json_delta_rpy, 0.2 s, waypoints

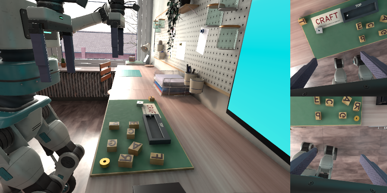R 307 -206 1007, 1 0 -100, 0 -100 0, 128. L 427 93 1048, 1 0 -100, 0 -100 0, 128. Base. Camera 576 -676 1104, -2 95 -32, 100 3 4

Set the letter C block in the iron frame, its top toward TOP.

{"right": {"position": {"x": 3.3, "y": 0.4, "z": -1.2}, "rotation": {"roll": -0.1, "pitch": 0.3, "yaw": 0.0}}, "left": {"position": {"x": 3.4, "y": 0.5, "z": -1.9}, "rotation": {"roll": -0.1, "pitch": 0.3, "yaw": 0.0}}, "base": {"forward": 37.4, "left": 0.9, "turn_left": 2.3}}
